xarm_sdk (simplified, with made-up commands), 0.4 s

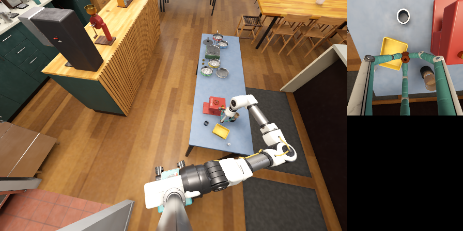R 407 -538 131, 0 0 -100, 53 -85 0, 20, tips 0 -16 199, 14 9 199, -14 8 199. Base. Camera 57 -27 1086, 46 -9 -88, -21 -98 -1
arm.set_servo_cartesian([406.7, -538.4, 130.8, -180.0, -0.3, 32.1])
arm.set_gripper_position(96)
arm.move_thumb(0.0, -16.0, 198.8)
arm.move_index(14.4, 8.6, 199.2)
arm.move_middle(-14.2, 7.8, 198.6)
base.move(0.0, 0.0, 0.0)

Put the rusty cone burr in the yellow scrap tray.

arm.set_servo_cartesian([346.2, -536.5, 86.5, -179.9, 0.4, 31.6])
arm.set_gripper_position(24)
arm.move_thumb(0.0, -8.2, 196.9)
arm.move_index(2.5, 0.8, 195.0)
arm.move_middle(-4.4, 3.0, 195.5)
base.move(0.1, 0.1, 0.0)
